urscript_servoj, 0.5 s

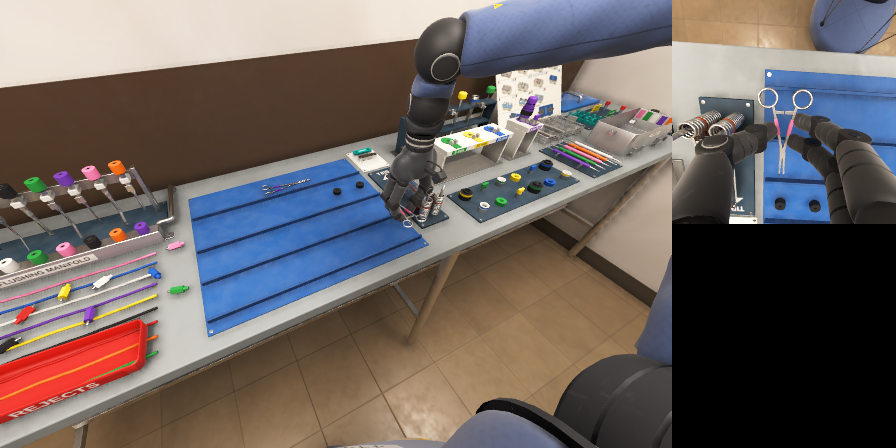R joints 131 53 -127 127 -74 16 57, 602 -325 78, 0 -1 -100, -20 98 -1, 15, tips 0 -20 176, 15 20 178, -15 15 177. Torso joints 602. Base. Head -14 44. Camera 135 -27 537, 69 -17 -70, -24 -97 0
servoj([2.2782, 0.9193, -2.2214, 2.2222, -1.2853, 0.2761, 1.0000])
rq_move(231)
set_thumb([0.000, -0.020, 0.176])
set_index([0.015, 0.020, 0.178])
set_middle([-0.015, 0.015, 0.177])
set_torso([0.602])
set_base([0.000, 0.000, 0.0000])
set_head([-0.2457, 0.7704])

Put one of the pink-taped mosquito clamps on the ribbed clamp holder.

servoj([2.2027, 0.9125, -2.2406, 2.2487, -1.2267, 0.1904, 1.0372])
rq_move(255)
set_thumb([0.000, -0.011, 0.173])
set_index([0.015, 0.012, 0.175])
set_middle([-0.015, 0.009, 0.175])
set_base([0.000, 0.000, 0.0001])
set_head([-0.2437, 0.7706])
